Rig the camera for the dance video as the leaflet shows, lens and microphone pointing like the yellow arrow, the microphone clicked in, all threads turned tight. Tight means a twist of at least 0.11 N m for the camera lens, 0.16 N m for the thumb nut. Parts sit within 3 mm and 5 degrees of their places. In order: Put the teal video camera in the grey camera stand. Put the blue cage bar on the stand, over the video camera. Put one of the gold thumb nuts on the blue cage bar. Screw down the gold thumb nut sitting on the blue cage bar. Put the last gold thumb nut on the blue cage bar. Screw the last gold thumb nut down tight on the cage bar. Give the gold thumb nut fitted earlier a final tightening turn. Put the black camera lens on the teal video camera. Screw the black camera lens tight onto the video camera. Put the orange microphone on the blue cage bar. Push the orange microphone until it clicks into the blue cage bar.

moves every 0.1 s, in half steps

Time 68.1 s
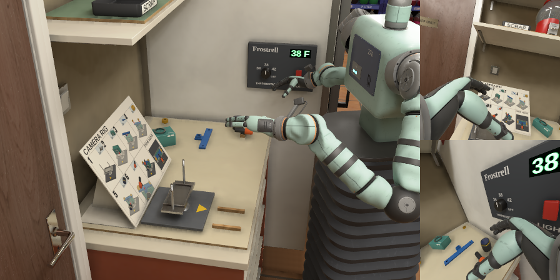C528 R566680683419553476474504596080t513490603i518589604m503590605e679653652 L522647546464545582593525527081t513510603i518411604m503411605e613671482

R500498500 L500498500
B500500503
B500499510
B500497519
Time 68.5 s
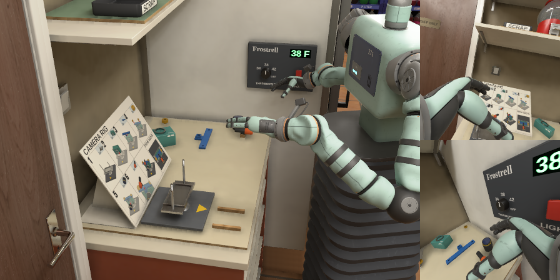C528 R564680681419553474472504596080t513490603i518589604m503590605e678653653 L523647544462544581592525529081t513510603i518411604m503411605e615671482

R498498501 L498498501 B499495529
B499494539
B500493548
L499498502 B500492555
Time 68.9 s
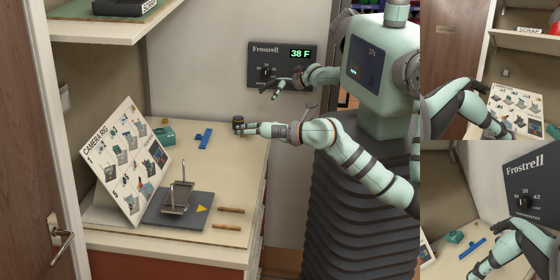C528 R551680676423552464459504591080t513490603i518589604m503590605e669653661 L528647534452544576588525541081t513510603i518411604m503411605e626671483

B499491561
B499490567
B499489572
B499488575
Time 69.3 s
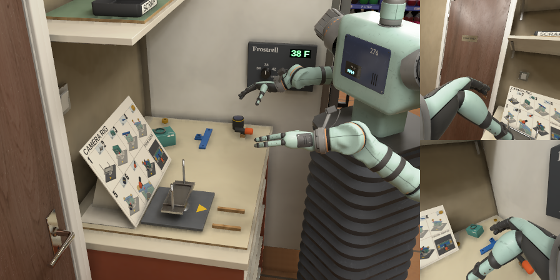C528 R533680662432553448441504581080t513490603i518589604m503590605e652653672 L540647519437544564577525558081t513510603i518411604m503411605e645671490

B499488578
B500488579
B500488579
B499489577
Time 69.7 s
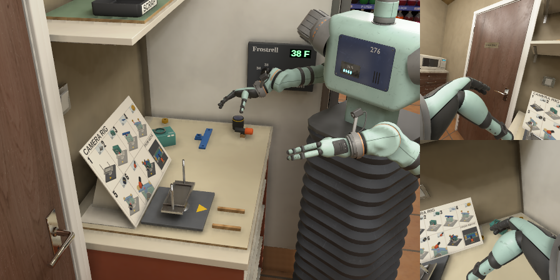C528 R515680642447553433423504564080t513490603i518589604m503590605e628653681 L556647505424545547561525575081t513510603i518411604m503411605e666671502

B499489574
B499489570
B500490566
B500491559
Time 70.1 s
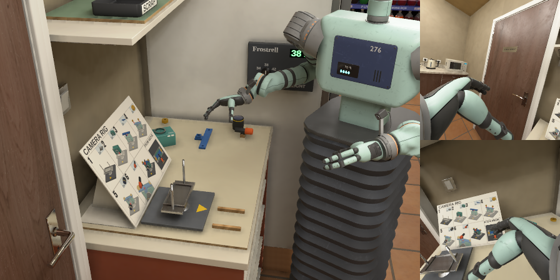C528 R504680622462552424411504546080t513490603i518589604m503590605e606653683 L574647496415544530544525586081t513510603i518411604m503411605e682671517

B499492552
B499494544
B500495535
B500496526
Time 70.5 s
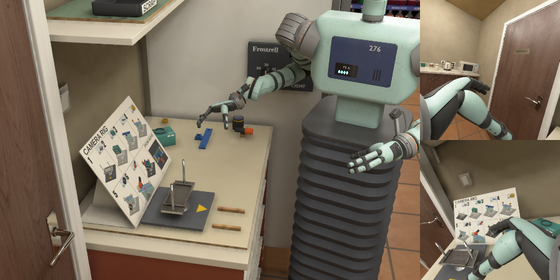C528 R499680609472553420406504535080t513490603i518589604m503590605e591653682 L584647493412545519532525591081t513510603i518411604m503411605e690671529

B499497517
B500499507
hold
hold
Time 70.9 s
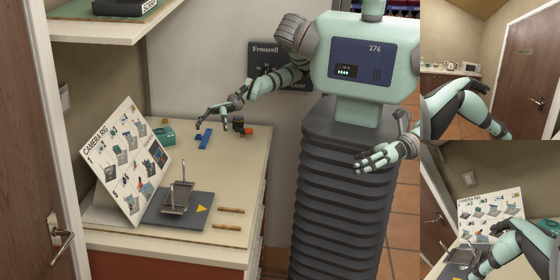C528 R499680606474553419406504533080t513490603i518589604m503590605e588653682 L586647493412545517530525592081t513510603i518411604m503411605e691671531

hold
hold
hold
E499500
E485498
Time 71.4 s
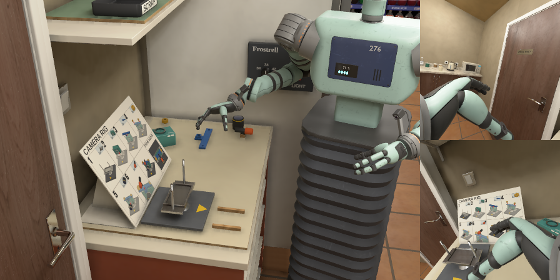C528 R499680606474553419406504533080t513490603i518589604m503590605e588653682 L586647492412545517530525592081t513510603i518411604m503411605e691671531

E457495
E423492
E394489
E378488
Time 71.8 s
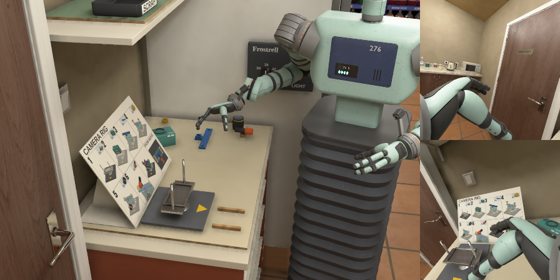C528 R499680606474553419406504533080t513490603i518589604m503590605e588653682 L586647492412545517530525592081t513510603i518411604m503411605e691671531

E378488
E396489
E427492
hold
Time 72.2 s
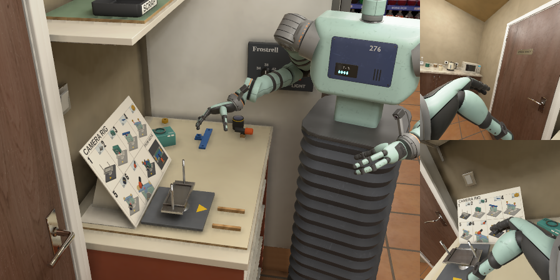C528 R499680606474553419406504533080t513490603i518589604m503590605e588653682 L586647492412545517530525592081t513510603i518411604m503411605e691671531

hold
hold
hold
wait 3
R496498501502500502500
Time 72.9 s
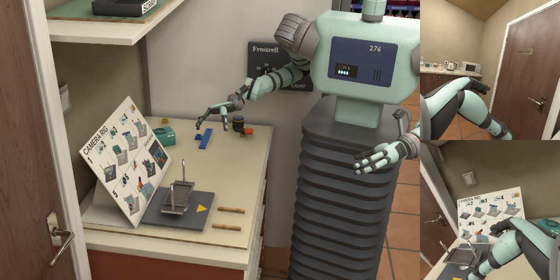C528 R499680606474553419406504533080t513490603i518589604m503590605e588653682 L586647492412545517530525592081t513510603i518411604m503411605e691671531

R477496507507502507500
R445494519517506515500
R407488537527512525500e460542475
R373476558537520531500e447556460
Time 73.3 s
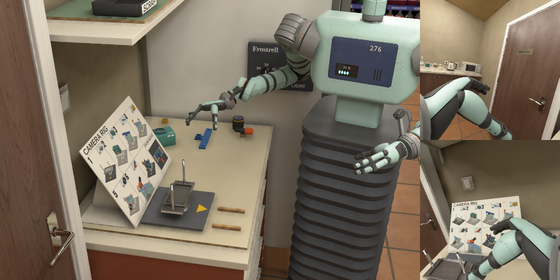C528 R487679611464559427408489537080t513490603i518589604m503590605e582658680 L586647492412544517530525592081t513510603i518411604m503411605e691671531

R349458583545532534500e430564447
R339440612547544533500e417568429
R346432641544556526500e409568412
R372436666537568513500e402560397
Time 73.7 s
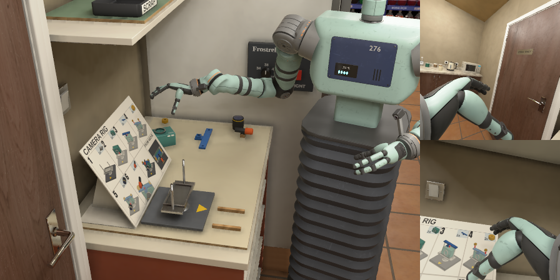C528 R452668637434566464427455552080t513490603i518589604m503590605e564671667 L586647492412545517530525592081t513510603i518411604m503411605e691671531

R409456679526574497500e400548385
R452492677512572479500e400534377
R490538653497564466500e408520376
R519578615483552456500e417506380
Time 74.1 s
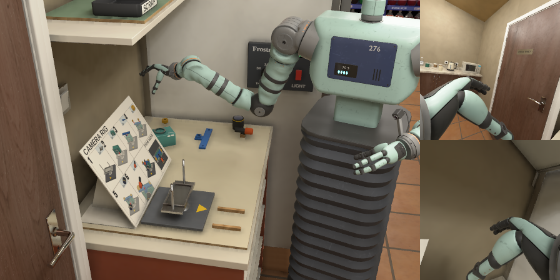C528 R439667675436577504454457578080t513490603i518589604m503590605e543678643 L586647492412545517530525592081t513510603i518411604m503411605e691670531

R536604568474538452500e428494392
R542610524471526455500e440486406
R538600495470514461500e454482423
R531576480476506470500e466484443
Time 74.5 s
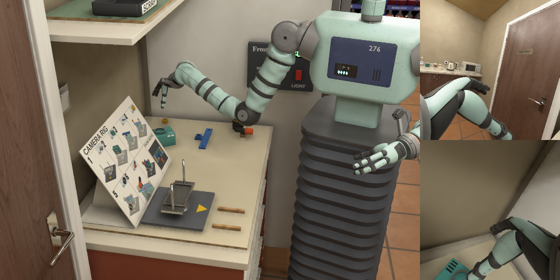C528 R448691683465593495461490592080t513490603i518589604m503590605e530676623 L586647492412545517530525592081t513510603i518411604m503411605e691671531

R520546480484504481500e481490465
R510518490e491496485
Re497498495
hold
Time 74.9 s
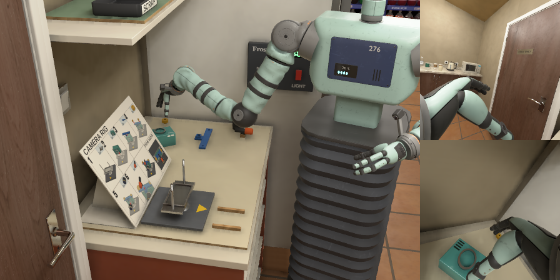C528 R450698680473596489462500593080t513490603i518589604m503590605e528675619 L586647492412545517530525592081t513510603i518411604m503411605e691671531

hold
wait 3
R504494499
hold
hold
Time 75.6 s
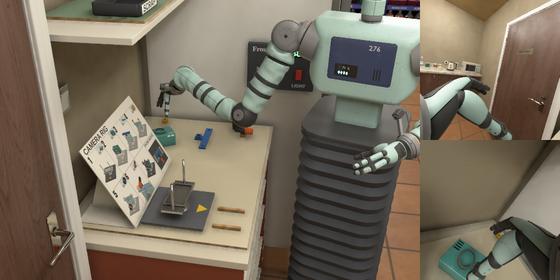C528 R451697680473596489462500593080t513490603i518589604m503590605e528675618 L586647492412545517530525592081t513510603i518411604m503411605e691671531

hold
R502518502
R502540502
R502550502500498500500
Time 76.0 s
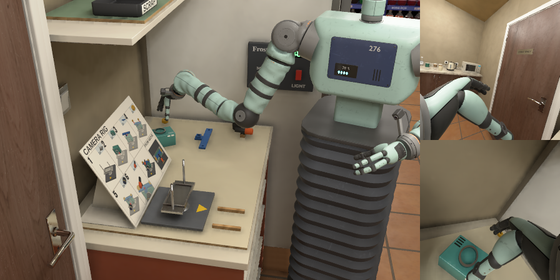C528 R451704680473596489462500593080t513490603i518589604m503590605e529675619 L586647492412545517530525592081t513510603i518411604m503411605e691671531

R500552500
R502540500
R504524501
R502510500
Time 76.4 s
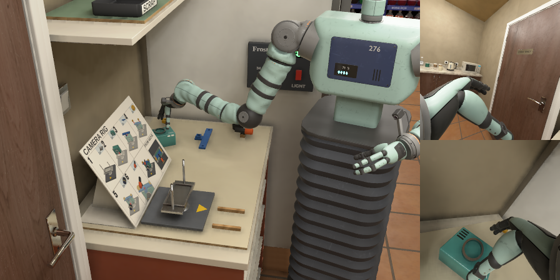C528 R451712680473596489462500592080t513490603i518589604m503590605e532677621 L586647492412545517530525592081t513510603i518411604m503411605e691671531

hold
hold
R498514498498500500500
R495532495
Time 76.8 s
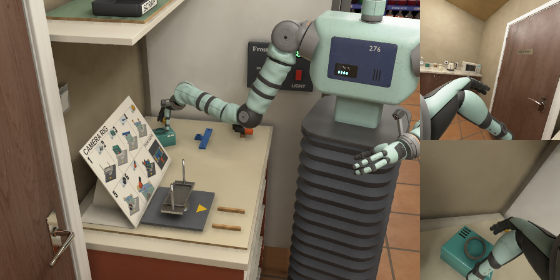C528 R450715680473596488462501592080t513490603i518589604m503590605e532677622 L586647492412545517530525592081t513510603i518411604m503411605e691671531

R495534495
R493528497
R493526497
R495524497
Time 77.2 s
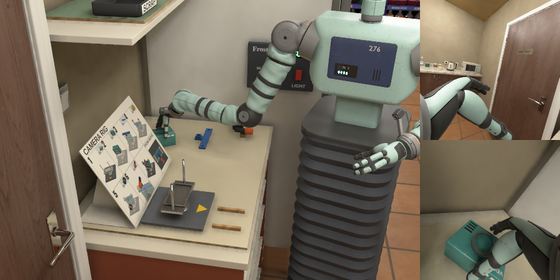C528 R448722679473596488462501592080t513490603i518589604m503590605e532677623 L586647492412545517530525592081t513510603i518411604m503411605e691671531

R495520497
R495516497
R500508498
R502500500
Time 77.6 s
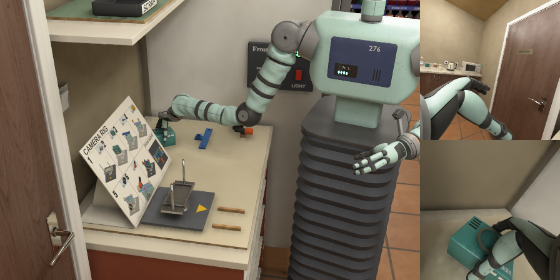C528 R447726678473596488462501592080t513490603i518589604m503590605e532677624 L586647492412545517530525592081t513510603i518411604m503411605e691671531

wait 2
Rt500502501i500498501m500497500
Rt500508501i500492501m500492500
Rt500511501i500489501m500488500
Rt500512500i500487500m500488500
Rt500505501i500501500m500501500
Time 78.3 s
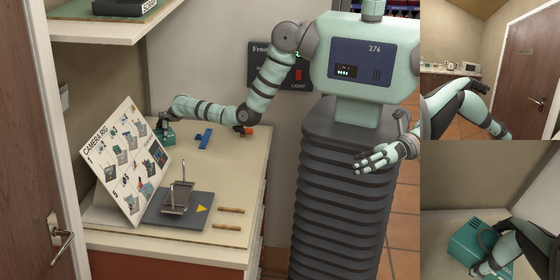C528 R447726678473596488462501592068t513499604i518579605m503580605e532677624 L586647492412545517530525592081t513510603i518411604m503411605e691671531

Rt500518502i500491502m500497500
Rt502538498i499478501m500490500
Rt504552489i499465497m500483498
Ri499464497
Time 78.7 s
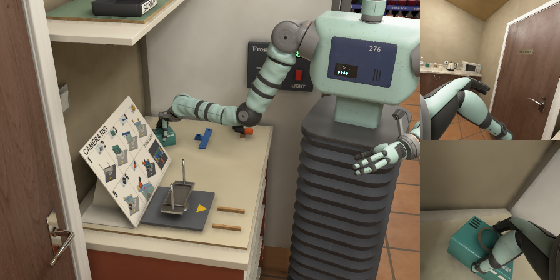C528 R447726678473596488462501592064t513503605i518579606m503580605e532677624 L586647492412545517530525592081t513510603i518411604m503411605e691671531

Rt504549487i499463496m500481498
R502496500i499464495
R500484500
R500466500
R502450500
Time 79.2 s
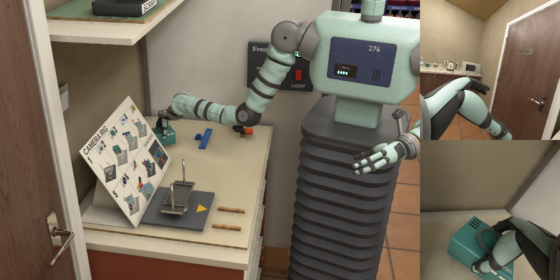C528 R447723678473596488462501592063t512502605i517578606m503579605e532677623 L586647492412545517530525592081t513510603i518411604m503411605e691671531

R504440499
R504446499
R504462501
R502478500
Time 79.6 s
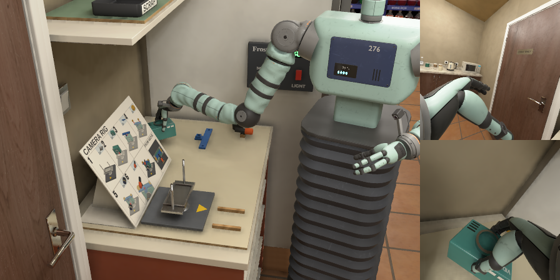C528 R448714678473596488462501592063t512502605i517578606m503579605e530676621 L586647492412545517530525592081t513510603i518411604m503411605e691671531

hold
hold
hold
R504478501511492492500
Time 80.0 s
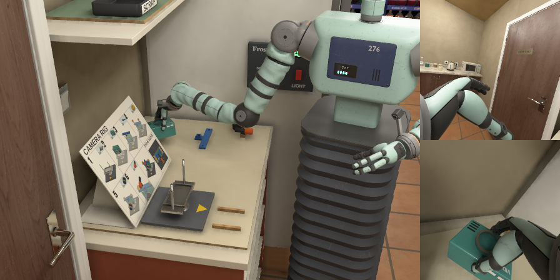C528 R447713678473596488462501592063t512502605i517578606m503579605e530676621 L586647492412545517530525592081t513510603i518411604m503411605e691671531

R507466503523484483500
R511462504532480477500
R513462504535476473500
R513466506537474470500
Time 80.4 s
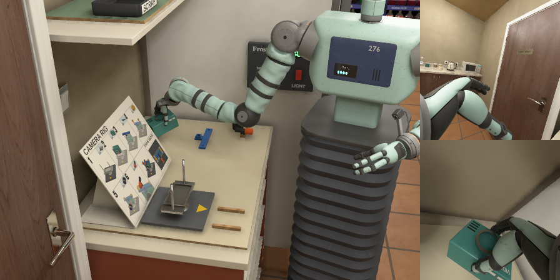C528 R449707680490599507447489584063t513502605i517578606m503579605e531676622 L586647492412545517530525592081t513510603i518411604m503411605e691671531

R514470507539474472500
R516476507539476472500
R518482507539476472500
R520488508539474472500e529510533
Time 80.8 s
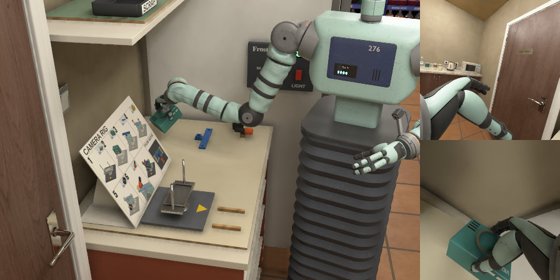C528 R453703682508593536429480567063t514502605i517578606m503578606e535678626 L586647492412545517530525592081t513510603i518411604m503411605e691671531

R520496508537474472500
R520502508537476470500
R520506508539476470500
R518512509539474472500
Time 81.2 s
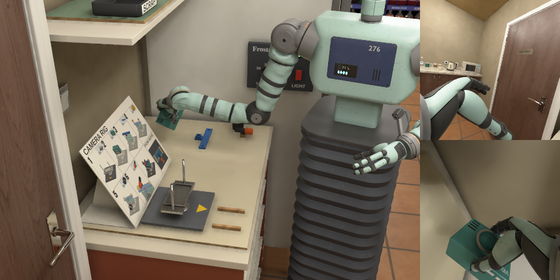C528 R457703685517575564413481546063t515502605i518578606m503578606e542680633 L586647492412545517530525592081t513510603i518411604m503411605e691671531

R518520507539474472500
R520524506539476472500t500550487m501483498
R520528506537476472500
R515532505532478475500
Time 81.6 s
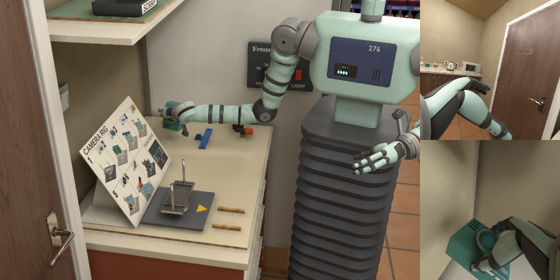C528 R460709688516548586403491523063t515502605i518578606m504578606e549680641 L586647492412545517530525592081t513510603i518411604m503411605e691671531

R513534504525484481500
R508528500514490489500
R504520497
R502508500502500500500
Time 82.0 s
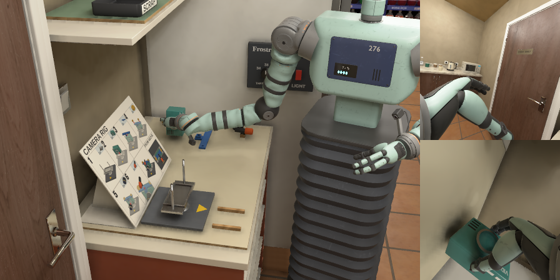C528 R461716689513536592401498514063t515502605i518578606m504579606e550680643 L586647492412545517530525592081t513510603i518411604m503411605e691671531

R502500498
R502494498
hold
hold
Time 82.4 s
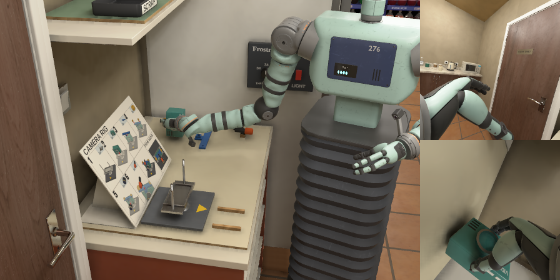C528 R461717689513536593401498514063t515502605i518578606m504579606e550680643 L586647492412545517530525592081t513510603i518411604m503411605e691671531

R502498500507502496500
R500504502515502495500t499550487
R498506500515502495500
R500506500
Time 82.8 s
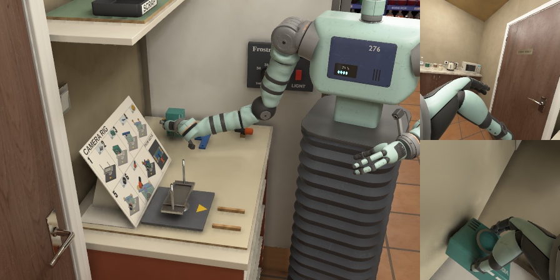C528 R461718689515528595401500516063t513502605i518578606m504579606e547679642 L586647492412545517530525592081t513510603i518411604m503411605e691671531

R502504500
R504504497
R504506497
R504506499
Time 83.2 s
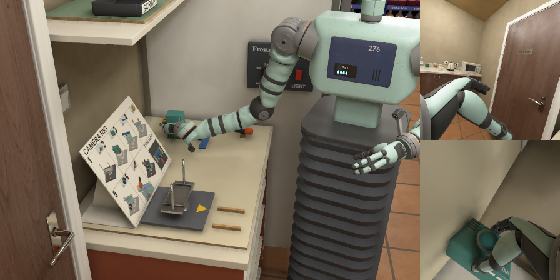C528 R461721689515527595401500516063t513502605i518578606m504579606e545679642 L586647492412545517530525592081t513510603i518411604m503411605e691671531

hold
R500494498
hold
hold
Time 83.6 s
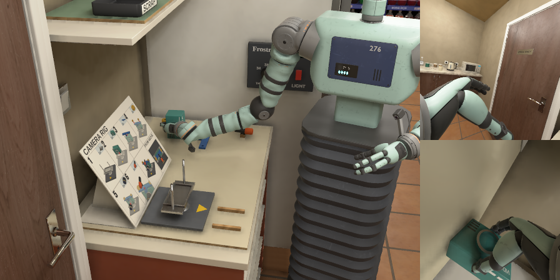C528 R461721689515527595401500516063t511502605i518578606m504579606e545679642 L586647492412545517530525592081t513510603i518411604m503411605e691671531

hold
hold
Rt504549487
Rt502534495i499477499m500488499
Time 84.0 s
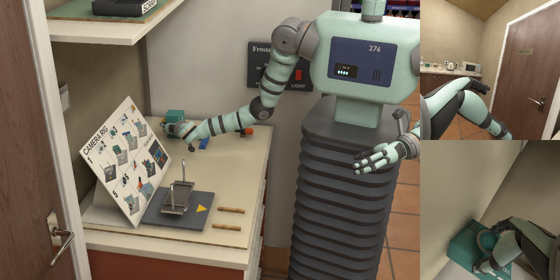C528 R461721689515527595401500516063t511503605i518578606m504579606e545679642 L586647492412545517530525592081t513510603i518411604m503411605e691671531

R502498498502500500500t500508500i500495500m500497500
Rt500499500i500501500m500501500
Rt499499500i500502500m500502500
R500496498t499499500i500502500m500503500
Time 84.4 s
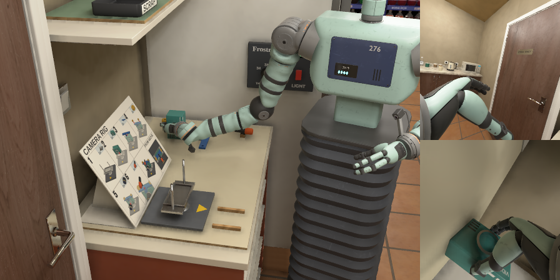C528 R461721689515526595401500516068t512499605i518579606m504580606e545679642 L586647492412545517530525592081t513510603i518411604m503411605e691671531

Rt499500501i500503500m500503500
Rt499495500i500507500m500507500
Rt500492498i500508499m500508500
R501494494t501491497
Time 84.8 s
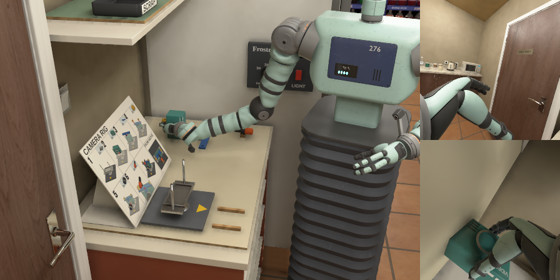C528 R461721689515526595401500516080t511494604i518586605m504586606e545679642 L586647492412545517530525592081t513510603i518411604m503411605e691671531

R498486478m500503499
R495478464t501497499
R494474458t501500501
R494474458
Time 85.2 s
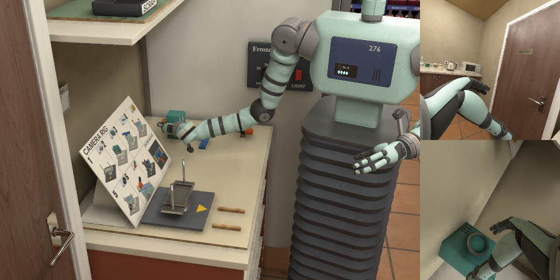C528 R460717682515527595401500516080t513488603i518589604m504589605e546680638 L586647492412545517530525592081t513510603i518411604m503411605e691671531

R495480466
R496486480
R498492490
hold
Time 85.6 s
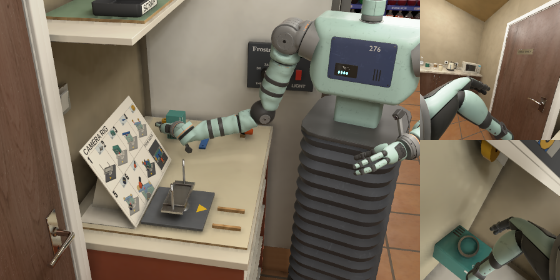C528 R459715677515526595401500516080t513489603i518589604m504589605e545681635 L586647492412545517530525592081t513510603i518411604m503411605e691671531

hold
hold
R503476504492504512500
R505454505484508524500
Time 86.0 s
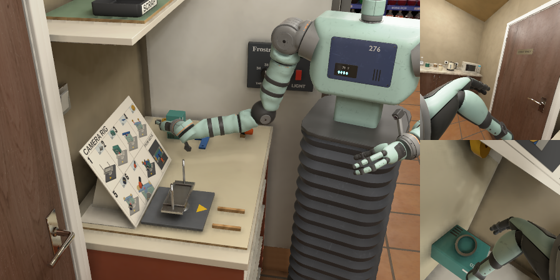C528 R459712678515531594402495518080t513489603i518589604m504589605e546681635 L586647492412545517530525592081t513510603i518411604m503411605e691671531

R509440506476512533500
R512430508472516542500
R513428512470518545500
R513434514471518547500
